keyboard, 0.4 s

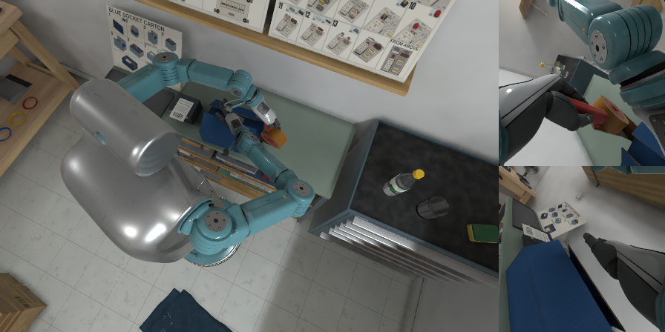R -93 1051 572, -17 91 38, -32 -41 85, 29, tips 56 104 74, 26 143 97, 4 153 102. L 64 943 521, 16 97 20, -76 -1 65, 16, tips 15 -31 124, 20 -61 126, 5 -62 125. Base. Camera 2072, -1 94 34, 100 1 0

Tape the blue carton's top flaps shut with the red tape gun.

R> a5 f52 w18 l1 L> x14
